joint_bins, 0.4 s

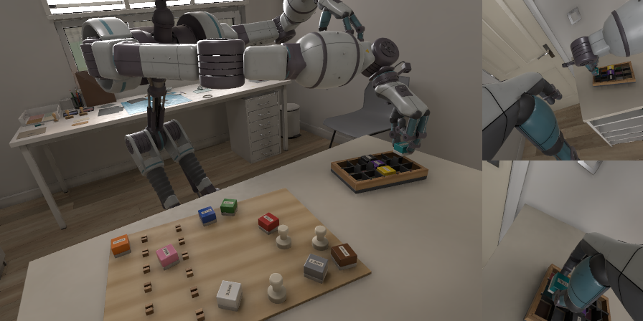R joints 116 -9 -95 54 51 -89 98, 886 231 85, 4 -2 -100, 84 -54 4, 16, tips 21 32 153, 23 81 155, 9 54 81. L joints 85 89 -30 127 82 -82 39, 564 424 323, 0 0 -100, -100 0 0, 119, tips 22 14 152, 30 -130 154, 6 -130 154. Torso joints 421. Camera 1090 -558 425, -67 59 -44, 70 71 -10

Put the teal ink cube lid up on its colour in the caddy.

127 127 129 124 129 128 128 2 128 128 128 128 128 128 128 128 128 128 128 128 128 128 128 128 255 128 128 128 128 128 128 128 128 128 128
